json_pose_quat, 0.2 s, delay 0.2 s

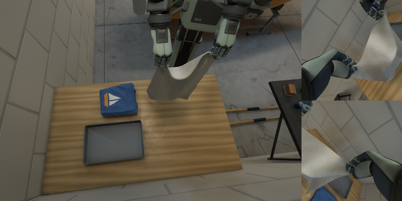R 549 -194 563, 0 -1 -100, 95 30 0, 0, tips 13 38 102, 18 43 104, 3 47 105, -10 42 102. L 480 -23 561, -1 -1 -100, -100 -2 1, 0, tips 12 -38 102, 18 -49 104, 3 -50 104, -11 -47 102. Base. Camera 855 -200 982, -35 -3 -94, -16 99 3
{"right": {"position": [0.549, -0.194, 0.563], "rotation": [0.004, 0.592, 0.806, -0.001], "gripper": 0.000, "thumb": [0.013, 0.038, 0.102], "index": [0.018, 0.043, 0.104], "middle": [0.003, 0.047, 0.105], "ring": [-0.010, 0.042, 0.102]}, "left": {"position": [0.480, -0.023, 0.561], "rotation": [0.005, 0.714, -0.700, 0.001], "gripper": 0.000, "thumb": [0.012, -0.038, 0.102], "index": [0.018, -0.049, 0.104], "middle": [0.003, -0.050, 0.104], "ring": [-0.011, -0.047, 0.102]}, "base": [0.000, 0.000, 0.000]}

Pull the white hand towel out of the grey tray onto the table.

{"right": {"position": [0.549, -0.197, 0.562], "rotation": [0.003, 0.592, 0.806, 0.000], "thumb": [0.014, 0.047, 0.098], "index": [0.017, 0.038, 0.102], "middle": [0.004, 0.043, 0.103]}, "left": {"position": [0.480, -0.025, 0.561], "rotation": [0.004, 0.714, -0.700, 0.000], "thumb": [0.014, -0.046, 0.099], "index": [0.017, -0.041, 0.101], "middle": [0.003, -0.048, 0.104]}}
